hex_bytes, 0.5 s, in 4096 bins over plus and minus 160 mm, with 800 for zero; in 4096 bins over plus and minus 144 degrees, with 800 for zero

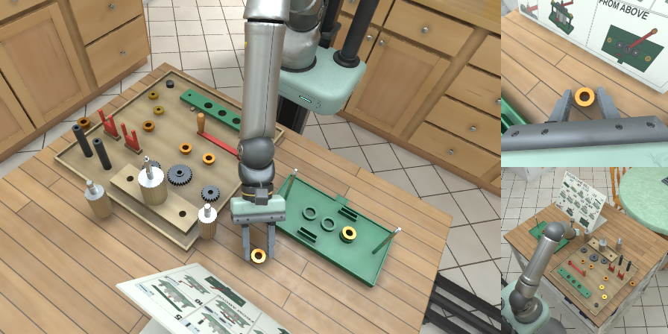R 90 690 271, 10 69 -72, -99 0 -13, 41. Base. Camera 718, 8 81 58, 99 -10 0

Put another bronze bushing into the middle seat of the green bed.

8577FF683800803800A1A800800800
